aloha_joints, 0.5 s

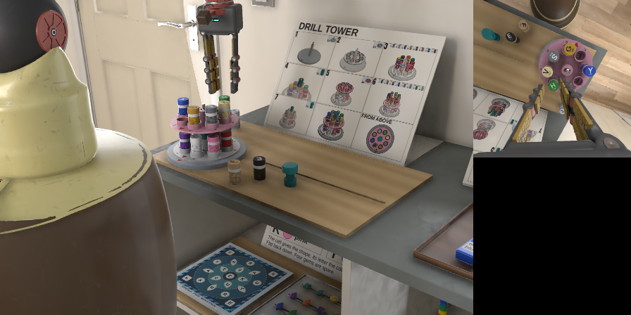R joints -20 19 33 84 0 43 -4, 590 206 177, 0 0 -100, -41 91 0, 36. Torso joints 305. Base. Camera -297 -745 550, 64 66 -40, 71 -71 -5
[-0.351, 0.338, 0.576, 1.474, 0.001, 0.748, -0.076, 0.27, 0.305, 0.000, 0.000, 0.000]

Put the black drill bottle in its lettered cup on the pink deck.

[-0.222, 0.206, 0.628, 1.625, 0.004, 0.679, -0.402, 0.27, 0.305, 0.000, 0.000, 0.000]
